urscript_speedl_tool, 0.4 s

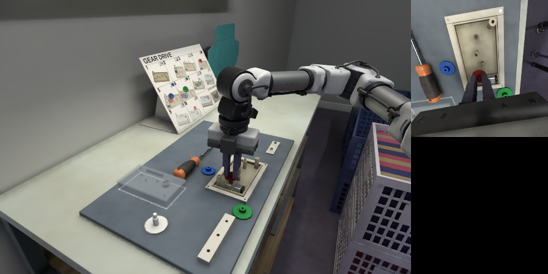R 63 365 503, 0 100 0, 91 0 -41, 12. Camera 418, 0 47 88, 100 0 0

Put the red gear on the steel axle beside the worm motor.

speedl(in_tool([0.000, 0.000, 0.023, 0.00, 0.00, 0.00]), a=5)
rq_move(254)
